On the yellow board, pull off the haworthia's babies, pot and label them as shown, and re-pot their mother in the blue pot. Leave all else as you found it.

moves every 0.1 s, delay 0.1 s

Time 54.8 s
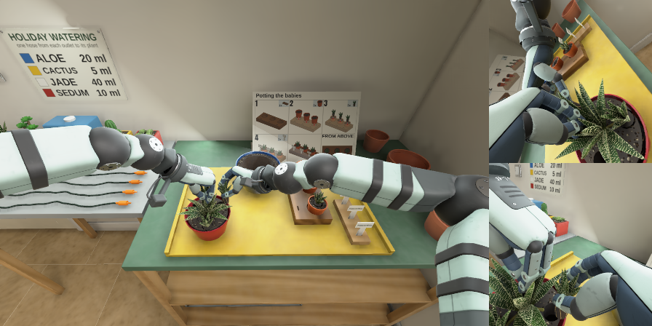C540 R484601345434574487470491595011t513526604i520550605m505548605r492535548e586562298 L472602336498600505407500463000t514458602i521457605m505464604r492464547e406531274

R551491532500503500500t501516495 Lt501487494i496509496m499506496
R554498534500504500500 Lt501485492i496510495m499507495
R555500534500505500500 Lt501483491i496512495m499508495
R556500535500505500500 Lt502482490i497513494m499509494
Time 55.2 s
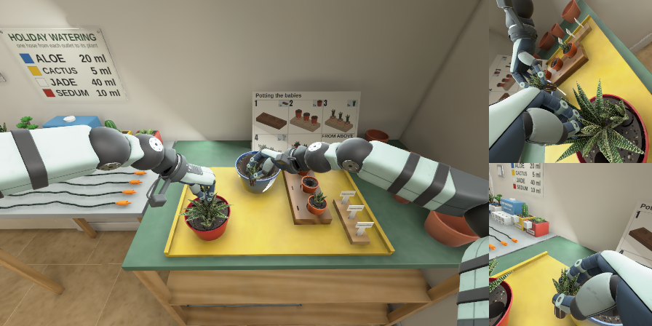C540 R506598359433574490475491596011t513526604i520550605m506548605r492536547e595562292 L472602336498600505407500463000t513458602i520456605m504464604r492464547e406531274

R555501535500505500500
R554503534500505500500 Lt502485492i497511495m499507496
R554506534500505500500 Lt501488494i496507497m499505497
R552509533500504499500 Lt501485492i495508496m499506496
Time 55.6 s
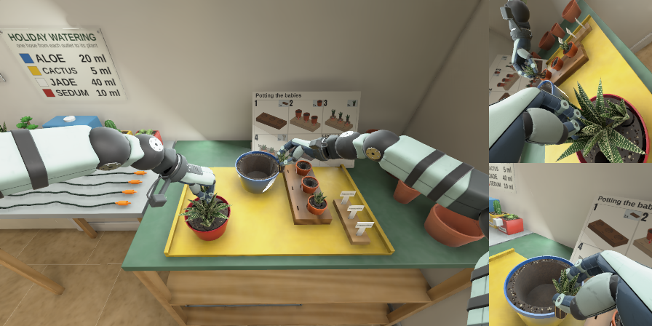C540 R530599374432573494482491598011t513526604i520550605m506548605r492536547e599563289 L472602336498600505407500463000t515458602i521458605m505465603r492464547e406531274

R550510532500504499500t500516495r500501500 Lt500489494i497507496m499503498
R542509527500503500500t501518493i499492497m499490495 Li497509497
R532508519501502500500t501521492i498491497m499489494 Lt501486493i497510496m499503498
R520504511t501523491i498490497m498488494 Lt500488495i497509496m499502499
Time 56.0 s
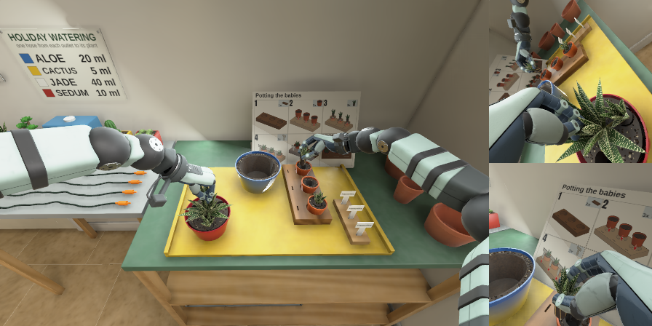C540 R550603387432574497487491599010t513526604i520550605m506548605r492536547e595565292 L472602336498600505407500463000t514458602i521456606m505467602r492464547e406531274

R507501504500501500500t500516494i499494498m498491495
Rm499491496
Rt502516495
hold
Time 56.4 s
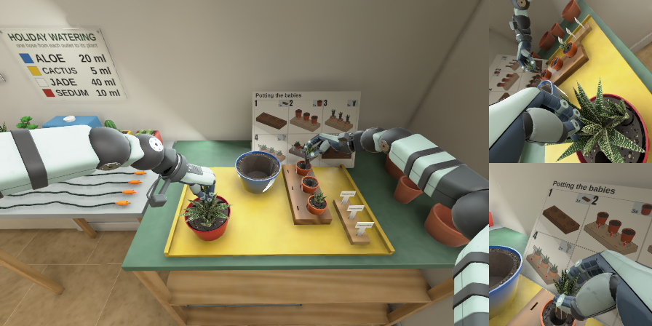C540 R553604389432574498488491599010t512526604i520550605m505548605r492537547e594566294 L472602336498600505407500463000t514458603i521456605m505467602r492464547e406530274

hold
hold
R499499499
hold
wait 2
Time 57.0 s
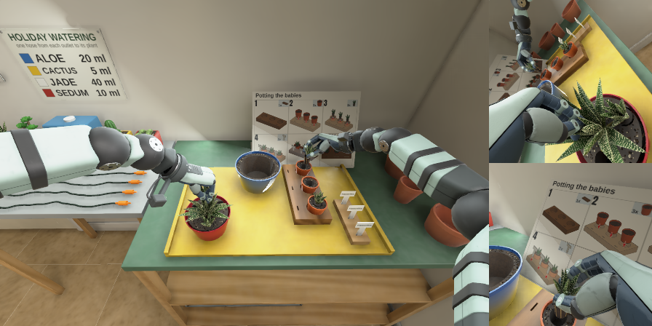C540 R553604389432574498488491599010t512527604i520550605m506548606r492537547e593566294 L472602336498600505407500463000t514458603i521456605m505467602r492464547e406531274

R497505498504500498500
R495510497508500497500
R495512497508500497500e508514496
R496513498506500498500
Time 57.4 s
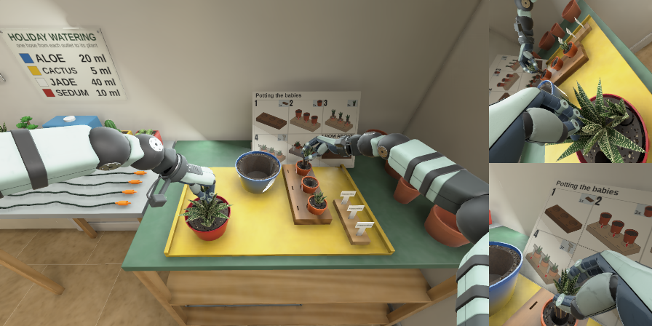C540 R552607389435576503487485598010t512527604i520550605m506548606r492537547e595567293 L472602336498600505407500463000t514458603i521456605m505467602r492464547e406530274

R498514499
R499514499
R499514498501500500500
R499512498t501512496i499495498m499493496
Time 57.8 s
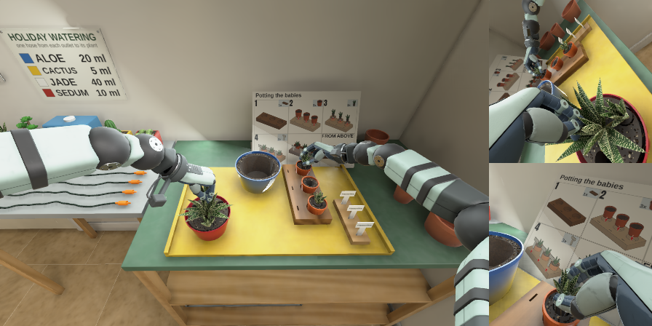C540 R551613389436576506487481597010t512527604i520550605m506548606r492537547e597572292 L472601336498600505407500463000t514458603i521456605m505467602r492464547e406530274

R500507498t500504499i500498500m500498499
R500502499t500499500i500501500m500501500
hold
Rt500499500i500501500m500501500
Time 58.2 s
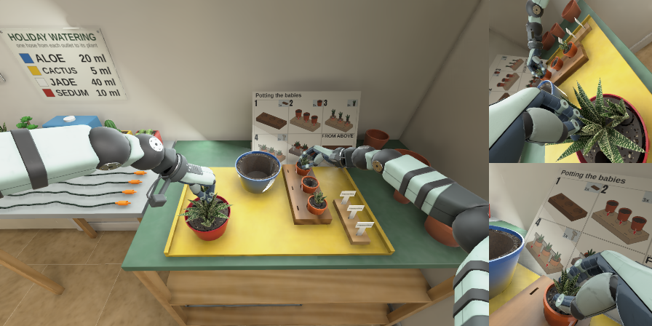C540 R551616389435576507487480597012t513526604i520552605m506549605r492537547e597574292 L472601336498600505407500463000t514458603i521456605m505467602r492464547e406530274

Rt500498500i500501500m500502500
Rt500496500i500503500m500504500
Rt500494500i500504499m500506500
Rt500493501i500503500
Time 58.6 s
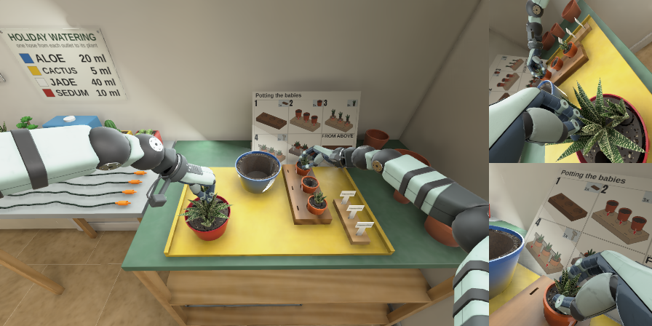C540 R551616389435576507487481597015t513525604i520554605m505551605r492537547e597574292 L472601336498600505407500463000t514458603i521456605m505467602r492464547e406531274

Rt500493501i500501500m500505501
Rt499492501i500501501m500504501r500499501
R499498498t499488501i500503500m500508500r500499504
R499496499t499488501i500504500r500499504
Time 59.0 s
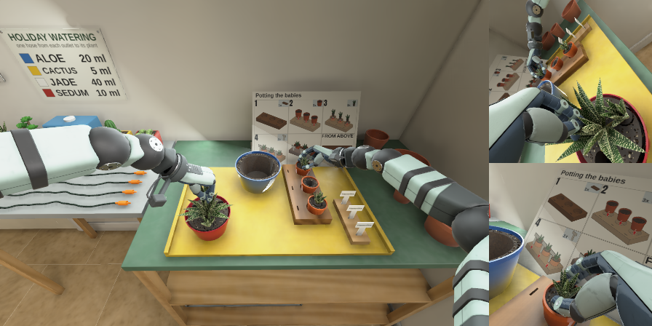C540 R551616389435576507487481597023t514522604i520557605m506556606r492536547e597574292 L472601336498600505407500463000t514458603i521456605m505467602r492464547e406531274

R500495499t499490501m500507500r500499505
R499495499t499491500m500507500r500499504
R499496498t499490500i500504500m499507500r500499504
hold
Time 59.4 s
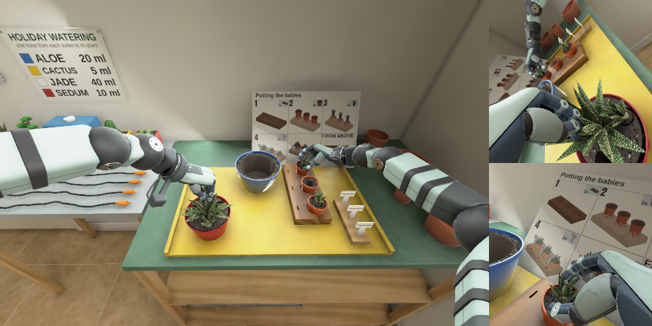C540 R551614389436576507487481597037t512512604i520560605m506564605r492534553e597573292 L472601336498600505407500463000t514458603i521456605m505467602r492464547e406530274

Rm500500501
Rt500498500m500497500
Rt501500500
Rt501502500m500498500
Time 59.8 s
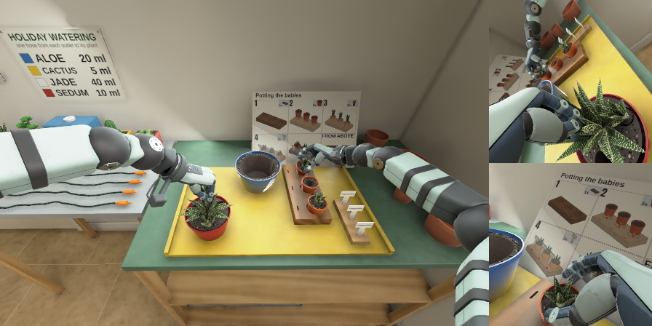C540 R551614389436576507487481597045t512507604i520564605m505565605r492534555e597573292 L472601336498600505407500463000t514458603i521456605m505467602r492464547e406530274

Rt501504500
Rt500505500
Rt500505500
R501498499t500501500i500503500m500502500
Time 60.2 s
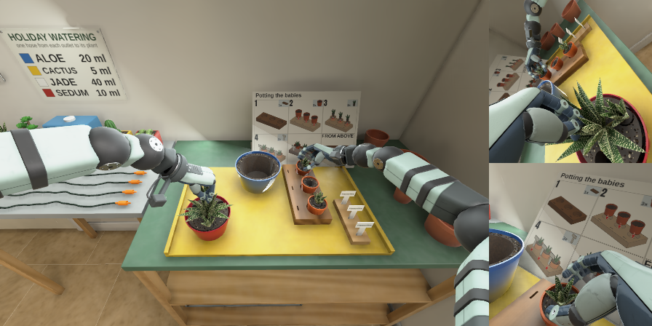C540 R551614389435576507487481597040t513511604i520564605m505564605r492534555e597573292 L472601336498600505407500463000t514458603i521456605m505467602r492464547e406530274

R510490498
R518479496t500502500i500499500m500499500
R513467491502498498500t500504500i499497500
R501459486505495496500t501512498i499493499m500494498r500500499
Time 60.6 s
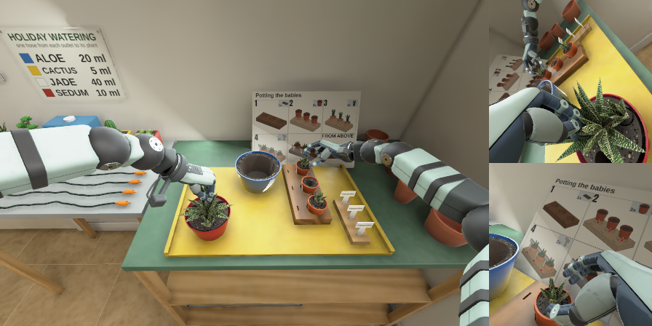C540 R556608388436576507487480597040t513513604i520565605m505565605r492534555e598571291 L472601336498600505407500463000t514458603i521456605m505467602r492464547e406530274

R485451480508492494500t500501500i500499500m500499500r500500501
R474448475510490492500i500501500
R464454468513486489500
R459465464515484488500e505485489
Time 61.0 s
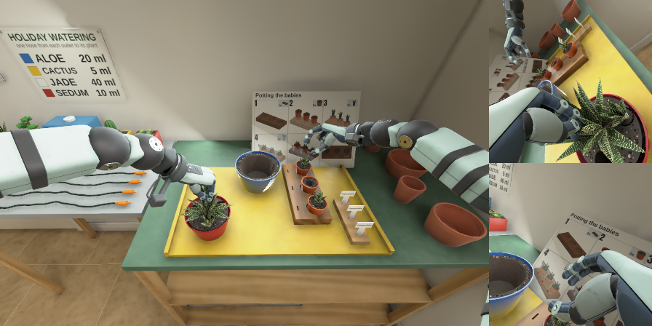C540 R551591381441580509475472593033t513517604i520562605m505563605r492534555e602561285 L471601336498600505407500463000t514458603i521456605m505467602r492464547e405530274

R456477462517483487500e505491491
R457487461517483487500
R457494461517482487500
R457498461517482487500
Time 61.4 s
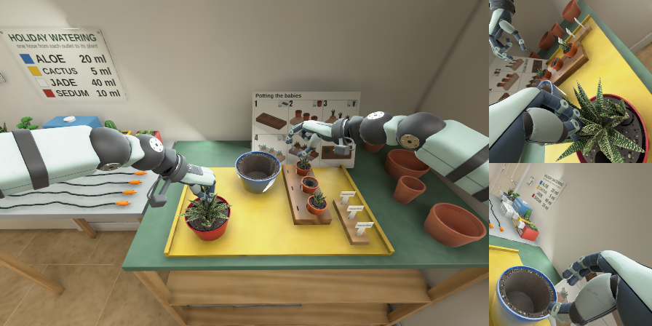C540 R531581364456588518445458572036t513515604i520563605m505563605r492534556e605556280 L472602336498600505407500463000t514458603i521456605m505467602r492464547e406531275

R456499461517482487500
R456499461517483487500
R457499461517483487500
R458500461517482487500e487488508
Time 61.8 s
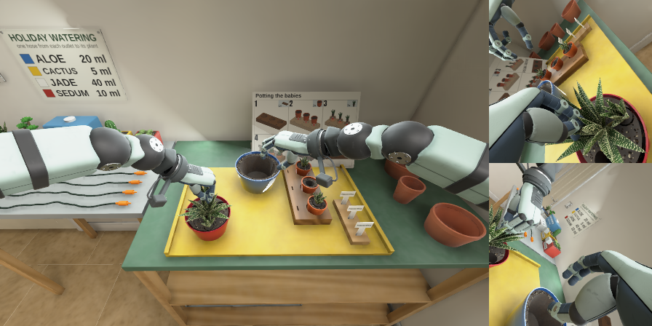C540 R513581349468590531421457544036t513515604i520563605m505563605r492534556e603552279 L472602336498600505407500463000t514458603i521456605m505467602r492464547e406531275

R457500461518482487500e483486510
R458500461517482487500e479484511
R458500461517483487500
R458503461517483487500
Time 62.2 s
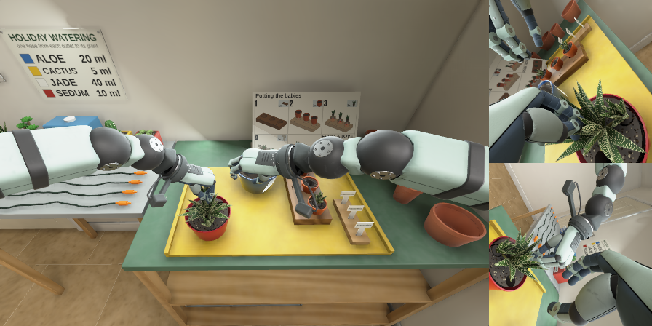C540 R496581333475585546406467511036t513515604i520563605m505563605r492534556e597545283 L472602336498600505407500463000t514458603i521456605m505467602r492464547e406531275

R458511461517482487500
R461522464516483488500
R470537472513487491500
R481548481508492494500
